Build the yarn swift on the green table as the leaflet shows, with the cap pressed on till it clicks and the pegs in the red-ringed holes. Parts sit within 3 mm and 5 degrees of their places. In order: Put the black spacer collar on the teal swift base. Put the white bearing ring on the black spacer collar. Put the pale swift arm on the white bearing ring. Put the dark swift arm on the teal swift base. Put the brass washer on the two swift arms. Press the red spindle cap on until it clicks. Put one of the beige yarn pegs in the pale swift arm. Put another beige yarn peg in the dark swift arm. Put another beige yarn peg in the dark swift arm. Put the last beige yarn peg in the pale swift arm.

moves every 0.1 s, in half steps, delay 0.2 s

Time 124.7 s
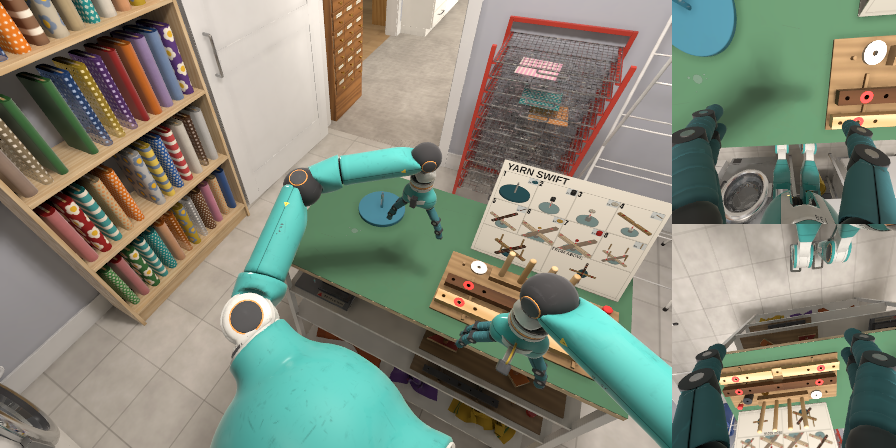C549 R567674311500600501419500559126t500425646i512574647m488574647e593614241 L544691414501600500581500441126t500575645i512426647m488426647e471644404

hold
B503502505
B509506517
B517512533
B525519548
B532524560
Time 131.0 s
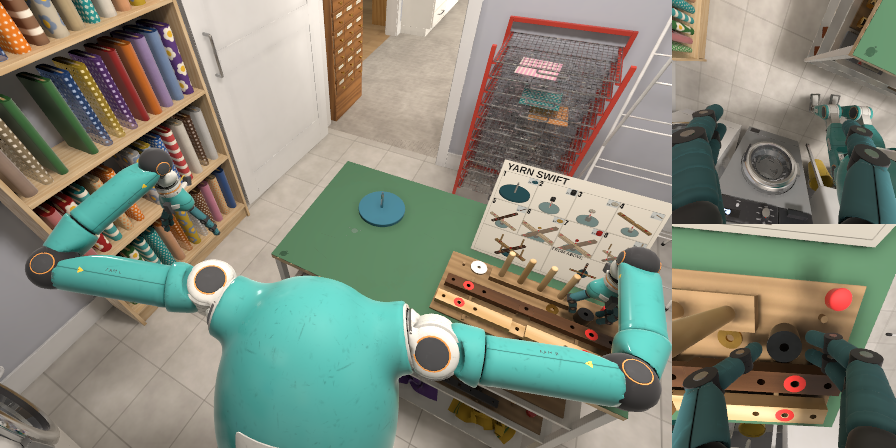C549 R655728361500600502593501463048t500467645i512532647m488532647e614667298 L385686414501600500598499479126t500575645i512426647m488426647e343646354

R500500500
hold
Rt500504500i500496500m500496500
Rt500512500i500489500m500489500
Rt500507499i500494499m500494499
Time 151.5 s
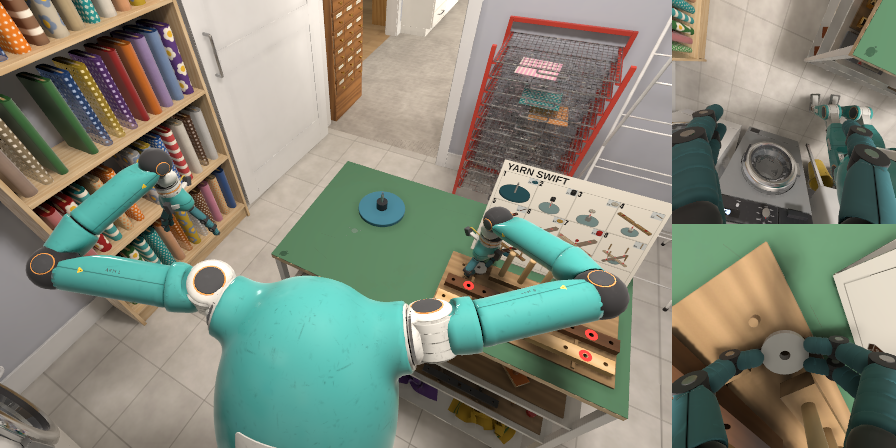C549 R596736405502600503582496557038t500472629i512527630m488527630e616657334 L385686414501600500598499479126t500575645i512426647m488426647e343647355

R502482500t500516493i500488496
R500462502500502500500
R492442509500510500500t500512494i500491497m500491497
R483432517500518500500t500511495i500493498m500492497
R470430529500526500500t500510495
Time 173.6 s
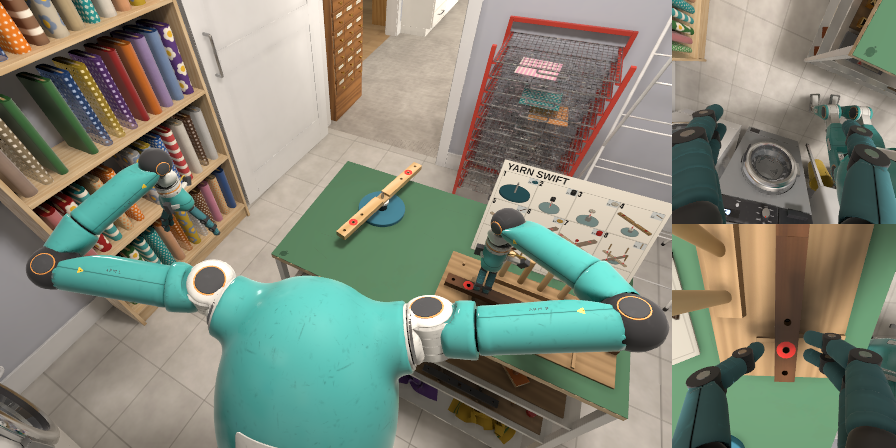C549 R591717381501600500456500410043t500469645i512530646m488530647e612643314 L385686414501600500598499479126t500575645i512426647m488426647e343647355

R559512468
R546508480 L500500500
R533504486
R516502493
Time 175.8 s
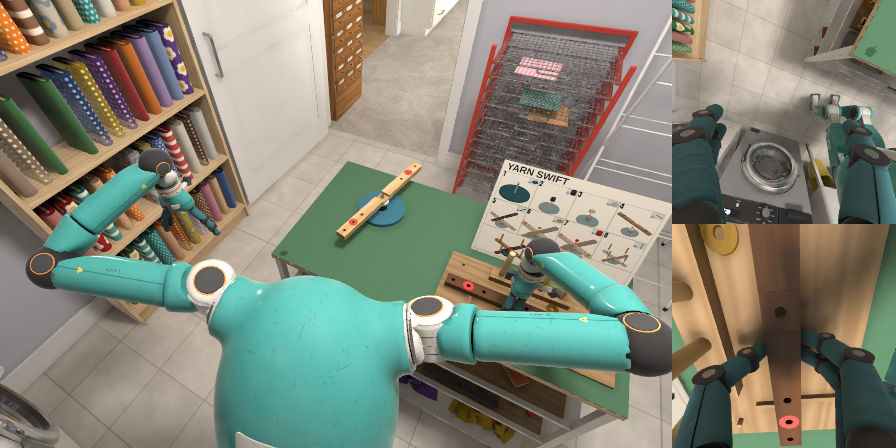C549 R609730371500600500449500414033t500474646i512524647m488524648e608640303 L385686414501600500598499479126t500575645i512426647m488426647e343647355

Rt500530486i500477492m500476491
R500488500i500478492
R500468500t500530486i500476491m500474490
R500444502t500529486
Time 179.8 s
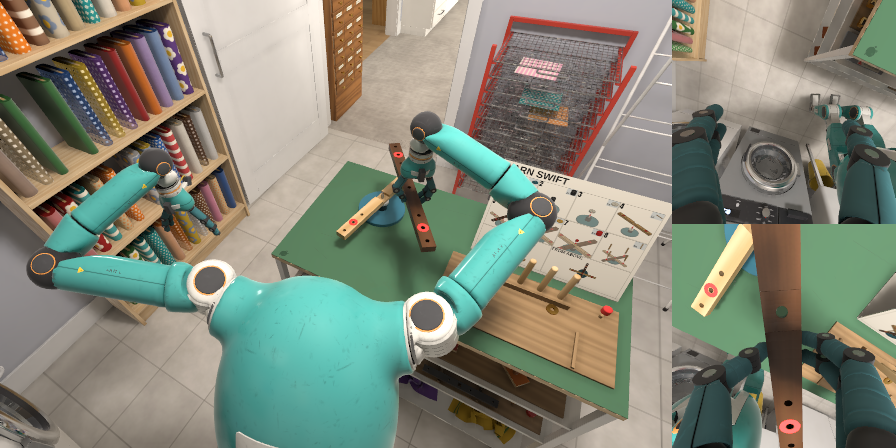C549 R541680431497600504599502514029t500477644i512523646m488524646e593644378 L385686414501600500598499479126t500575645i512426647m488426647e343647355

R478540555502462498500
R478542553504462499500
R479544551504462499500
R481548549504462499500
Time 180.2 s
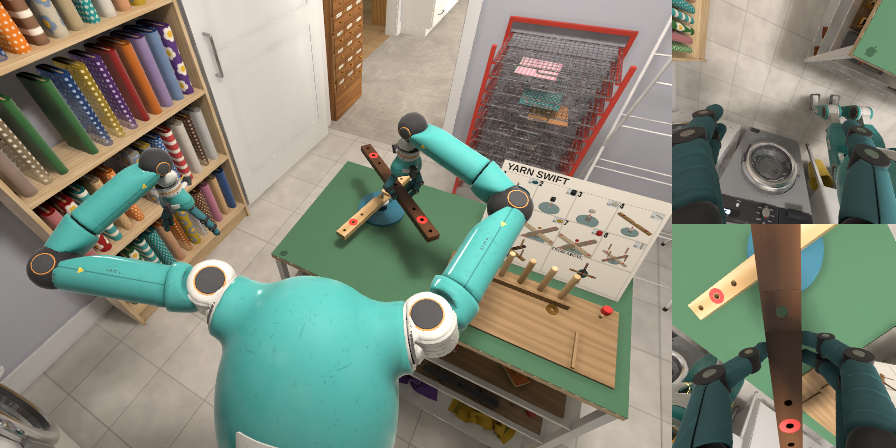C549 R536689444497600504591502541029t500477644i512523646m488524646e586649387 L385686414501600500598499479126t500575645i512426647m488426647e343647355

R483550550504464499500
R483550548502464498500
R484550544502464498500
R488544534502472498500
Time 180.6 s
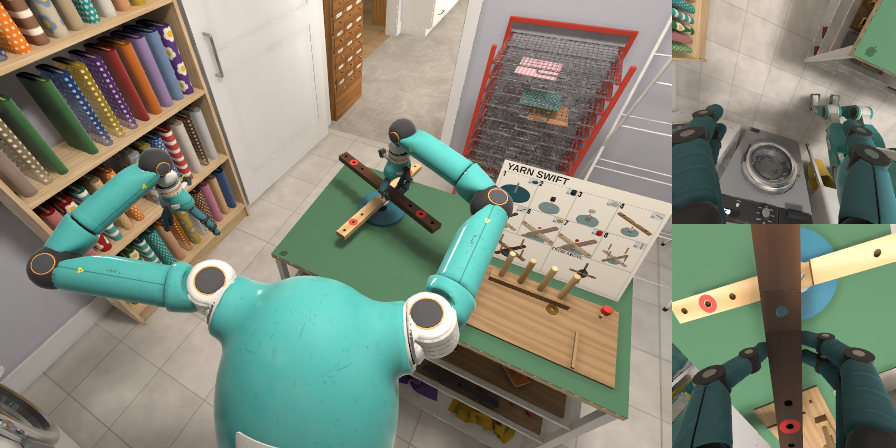C549 R532699454497600505577500564029t500477644i512523646m488524646e579655394 L385686414501600500598499479126t500575645i512426647m488426647e343647355

R492534523502486500500
R496522511502494500500
R497510504
R498502500502500500500
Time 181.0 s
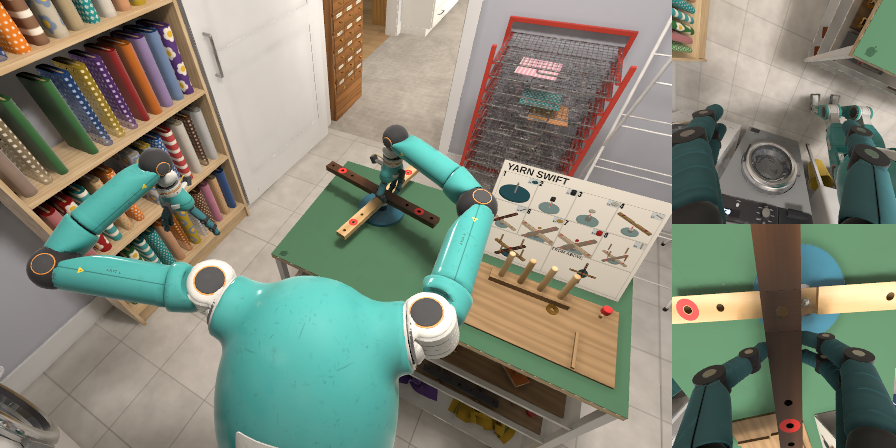C549 R530707460497600505567499574029t500477644i512523646m488524646e575659396 L385686414501600500598499479126t500575645i512426647m488426647e343647355

hold
R502498500
hold
hold
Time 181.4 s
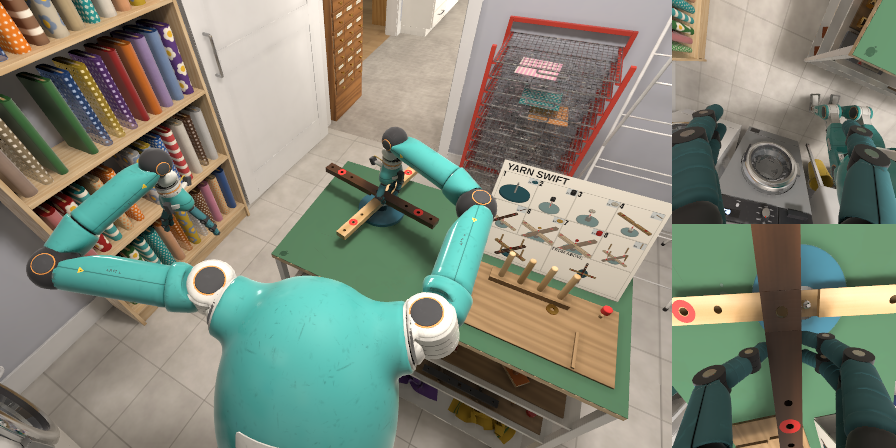C549 R530708460497600505567498574029t500477644i512523646m488524646e575660397 L385686414501600500598499479126t500575645i512426647m488426647e343647355

hold
R507504507
R514510515502502502500
R517514519
R519512520
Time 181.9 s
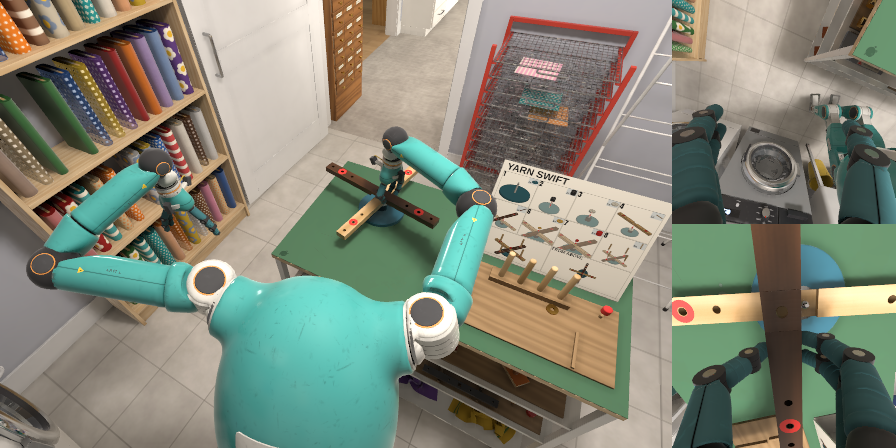C549 R531708461497600506567498574029t500477644i512523646m488524646e575660397 L385686414501600500598499479126t500575645i512426647m488426647e343647355

R515510517502500500500
R512510512
R507512507
R502514502
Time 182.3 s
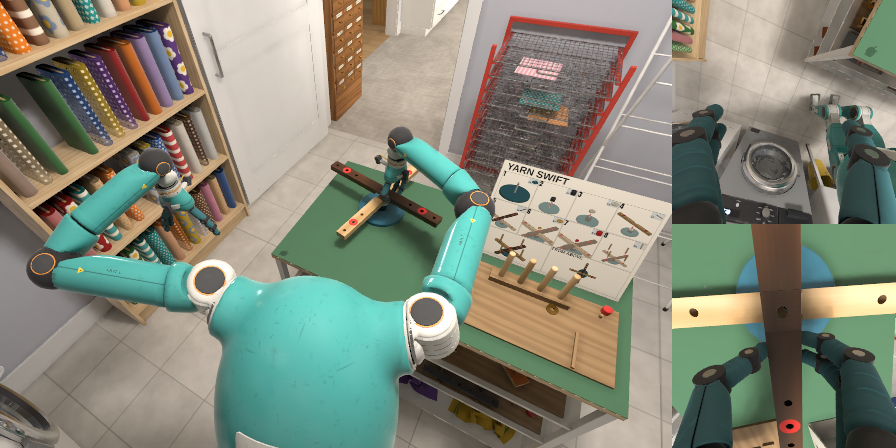C549 R535711465496600506568498573029t500477644i512523646m488524646e574662397 L385686414501600500598499479126t500575645i512426647m488426647e343647355

R498516500
R498516500
R500514500
R500512500
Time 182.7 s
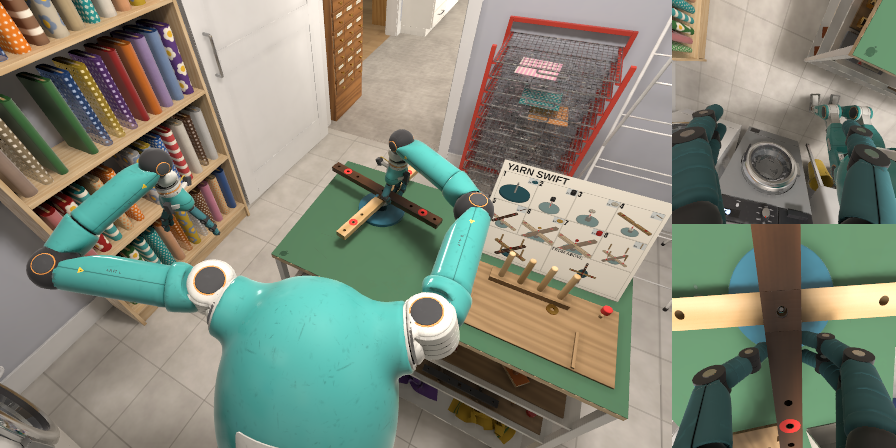C549 R535714466496600506568498573029t500477644i512523646m488524646e574663397 L385686414501600500598499479126t500575645i512426647m488426647e343647355

hold
hold
hold
hold
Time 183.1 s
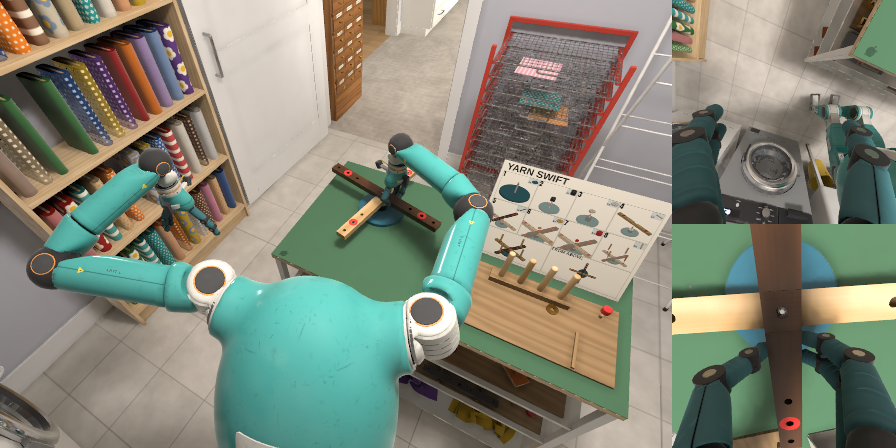C549 R535717466496600507568498573029t500477644i512523646m488524646e575664397 L385686414501600500598499479126t500575645i512426647m488426647e343647355

hold
R502498498
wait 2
R502506498
R502512498
R502514498
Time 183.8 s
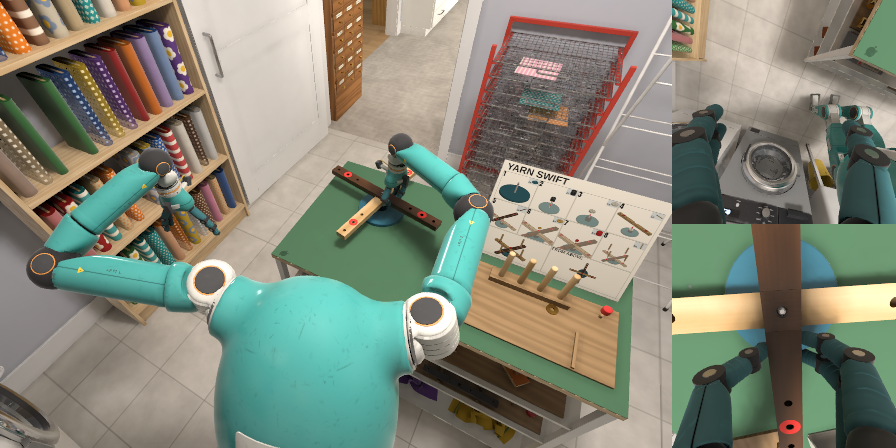C549 R535717466496600507568498573029t500477644i512524646m488524646e575664397 L385686414501600500598499479126t500575645i512426647m488426647e343647355

R502510498
R502508498
hold
hold
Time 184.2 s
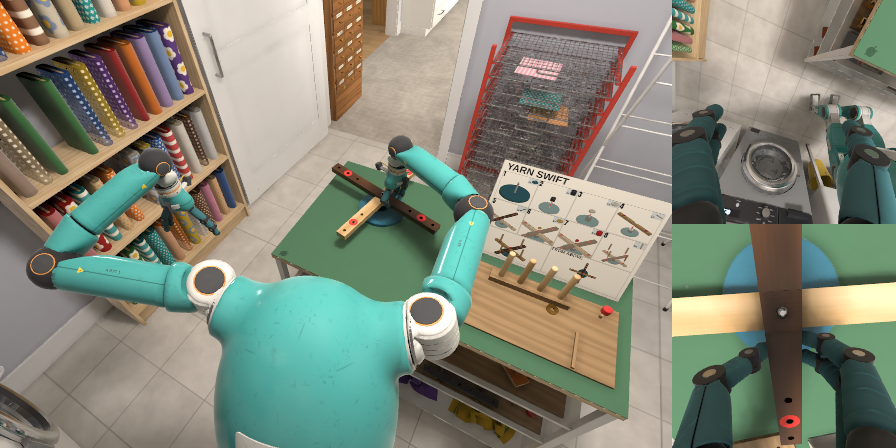C549 R535719466496600507568498573029t500477644i512524646m488524646e575665397 L385686414501600500598499479126t500575645i512426647m488426647e343647355

hold
hold
R502504498t500520492i500480494m500478494
Rt500508501i500495501m500494501
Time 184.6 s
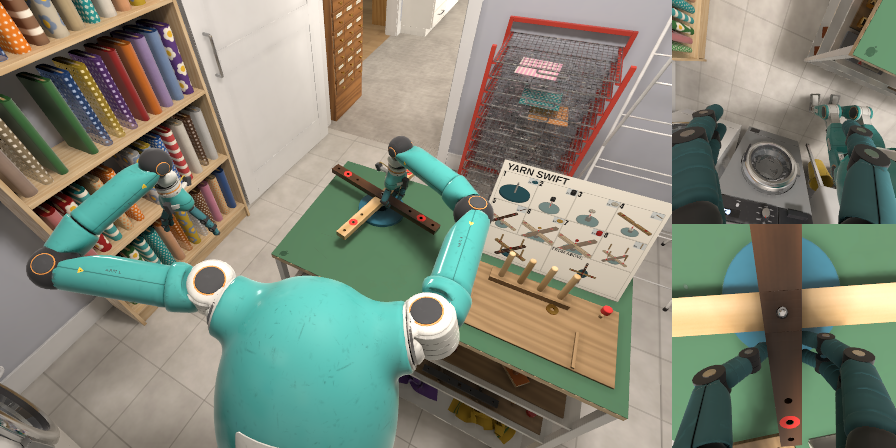C549 R535719466496600507568498574029t500477644i512524646m488524646e575665397 L385686414501600500598499479126t500575645i512426647m488426647e343647355

Rt500481507i500523506m500522505
Rt500459504i500544502m500538503
Rt500454499i500539500m500546498
Rt500466496i500528496m500531496
R500500500t500483496i500516496m500518495
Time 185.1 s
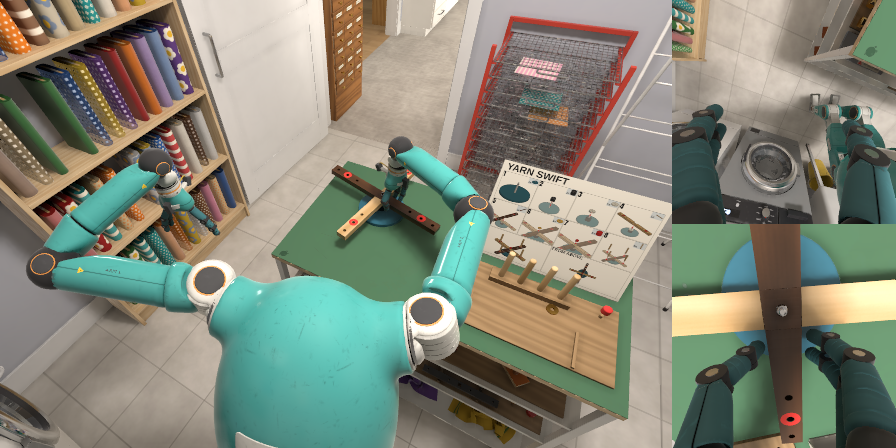C549 R535719466496600507568498573063t500461651i512542652m488540652e575666397 L385686414501600500598499479126t500575645i512426647m488426647e343647355

Rt500493498i500510497
Rt500495498
hold
Rt500498499
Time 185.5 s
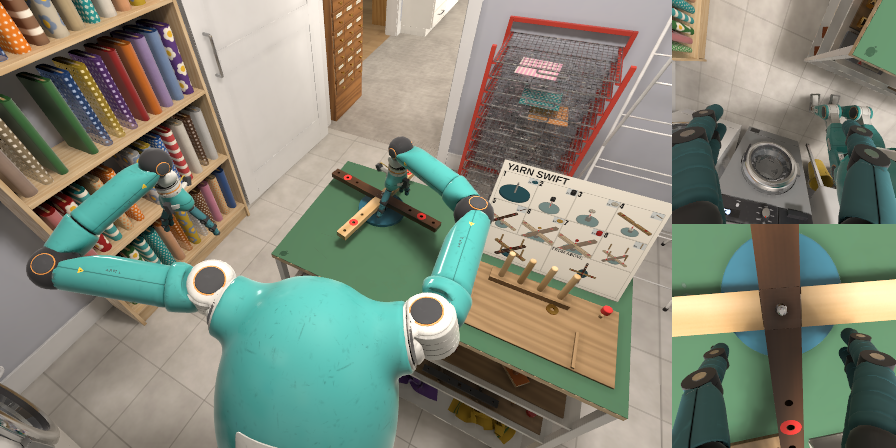C549 R535720466496600507568498573126t500427647i512572648m488572647e575666397 L385686414501600500598499479126t500575645i512426647m488426647e343647355

hold
R500488500t500509500i500492500m500492500
R500468500t500512500i500488500m500488500
R504450491500510498500t500511500i500489500m500489500
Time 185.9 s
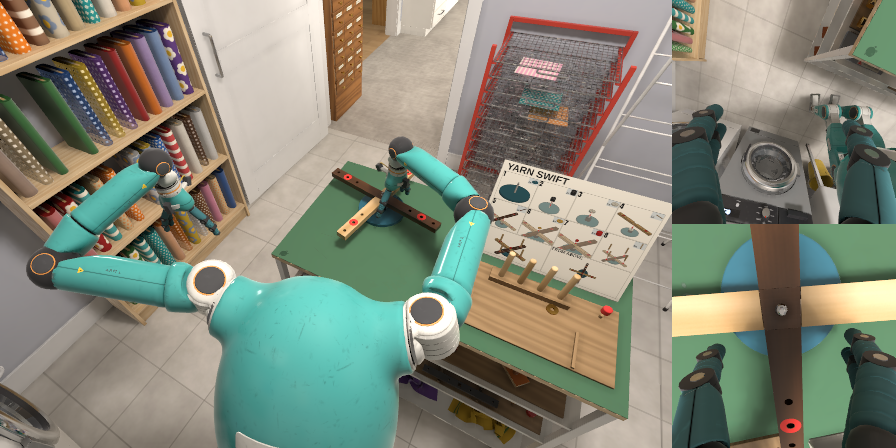C549 R535720466496600507568498573126t500424646i512574647m488574647e575666397 L385686414501600500598499479126t500575645i512426647m488426647e343647355

R509440475500524498500t500509499i500490499m500489499
R514440458502542500500t500507500i500489500m500489500
R518446444504556501500t500506500i500489500m500489500
R522456437502564500500t500506500i500488500m500488500
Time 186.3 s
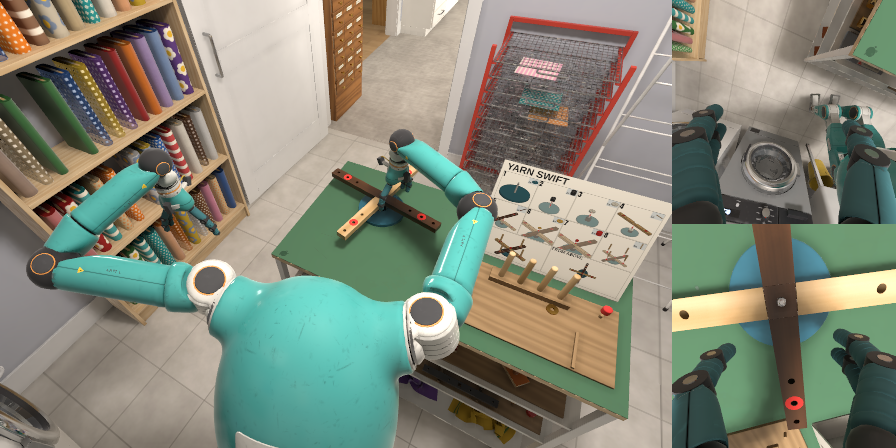C549 R536710463497600507574497568106t500437646i512560647m488560647e577661396 L385686414501600500598499479126t500575645i512426647m488426647e343647355

R523460431502568500500t500507500i500488497m500488497e549466456
R523464429502568502500t500508500i500488493m500488493
R525468429502566502500t500508500i500487487m500487486
R527472428502568502500t500509498i500488487m500489487
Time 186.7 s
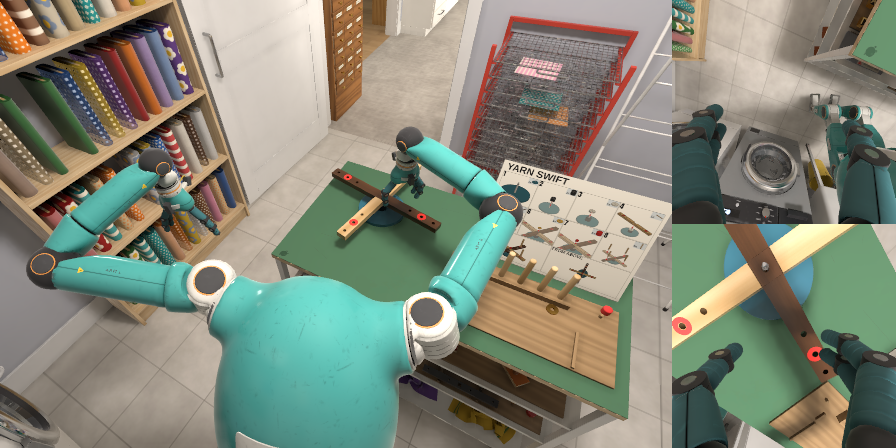C549 R540700450500599510596497529084t500445646i512546646m488546646e587654387 L385686414501600500598499479126t500575645i512426647m488426647e343647355

R531476428502568502500t500509494i500490490m500490490
R535480429502568502500t500509491i500490496m500490496
R539486430501566504500t500510488i500491499m500491499
R543492432503566505500t500511489i500488500m500488500
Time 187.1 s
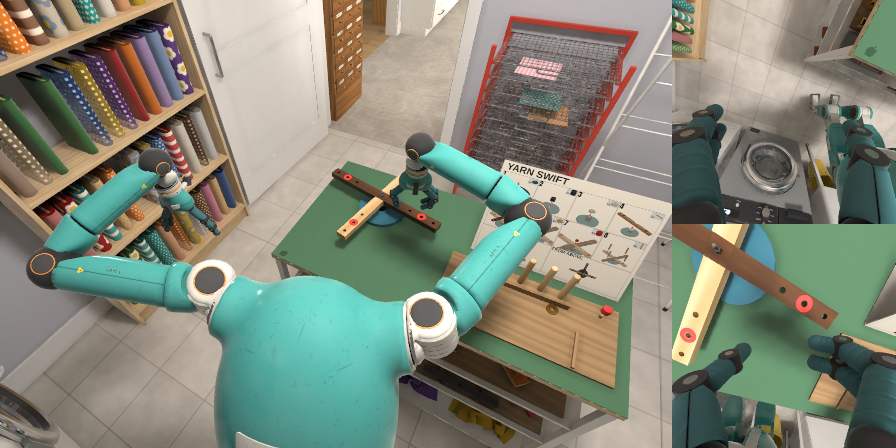C549 R546694434504599511598499479057t500456644i512530632m488530632e597650376 L385686414501600500598499479126t500575645i512426647m488426647e343647355

R547496433501568504500t500509492i500489499m500489500
R551500434501568504500t500507496i500494499m500495500
R552504438501566504500t500506499i500496500m500496500
R554508439501566504500t500506500i500498500
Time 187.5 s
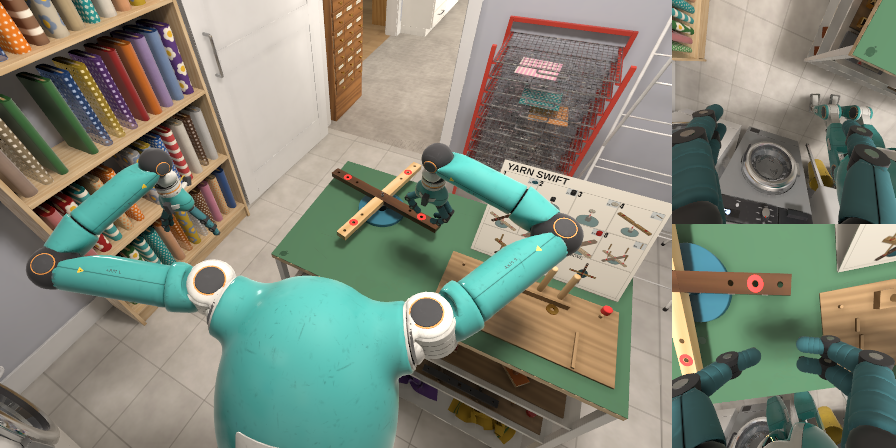C549 R556692419506599511576503435032t500469630i512518631m488518631e605647362 L385686414501600500598499479126t500575645i512426647m488426647e343647355

R555510441501566504500t500508500
R557514441501566504500
R559516444503568507500t500506500
R559518446503566507500t500505500
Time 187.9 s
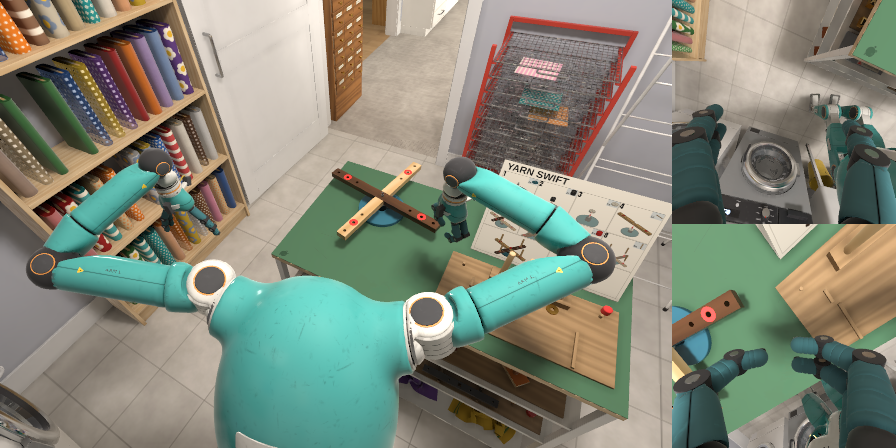C549 R567694406507599509536506407021t500477629i512514631m488515631e612646345 L385686414501600500598499479126t500575645i512426647m488426647e343647355

R560520448501566506500t500505500
R562522448501566506500t500502499i500498499m500497499
R562522450503566507500t500502500i500499500m500499500
R562522450503566507500i500500501e488494419
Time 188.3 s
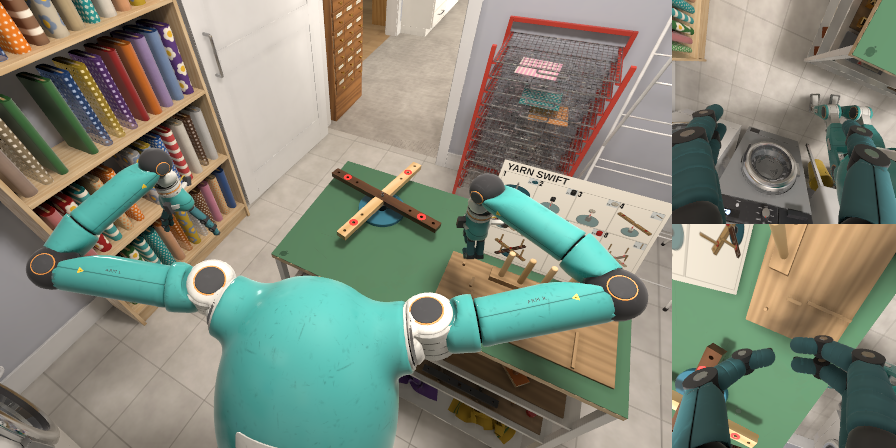C549 R580698395506600508487508401014t500483630i512514631m488514631e614645326 L385686413501600500598499479126t500575645i512426647m488426647e343647355

R563524452503566509500i500501500m500501500
R565526457503566509500
R569528457501566508500
R568530461501564506500
